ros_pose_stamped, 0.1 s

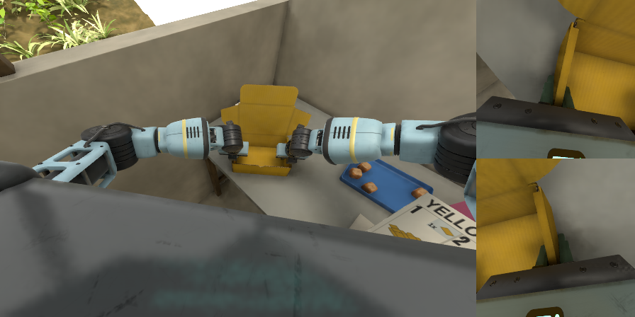R 552 -128 20, 38 2 -92, 7 -100 0, 13. L 530 91 21, 37 2 -93, 7 -100 0, 9. Base. Camera 127 12 590, 56 9 -83, 16 -99 0
right_pose: {position: {x: 0.5520, y: -0.1275, z: 0.0201}, orientation: {x: -0.980, y: -0.036, z: -0.195, w: 0.005}}
right_gripper: {position: 0.0131}
left_pose: {position: {x: 0.5296, y: 0.0913, z: 0.0210}, orientation: {x: -0.981, y: -0.035, z: -0.190, w: 0.005}}
left_gripper: {position: 0.0092}
base: {forward: 0.0000, left: 0.0000, turn_left: 0.000}

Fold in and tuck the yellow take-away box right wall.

right_pose: {position: {x: 0.5526, y: -0.1279, z: -0.0008}, orientation: {x: -0.980, y: -0.036, z: -0.196, w: 0.003}}
right_gripper: {position: 0.0240}
left_pose: {position: {x: 0.5293, y: 0.0917, z: 0.0120}, orientation: {x: -0.981, y: -0.030, z: -0.193, w: 0.006}}
left_gripper: {position: 0.0075}
base: {forward: 0.0000, left: -0.0001, turn_left: -0.001}
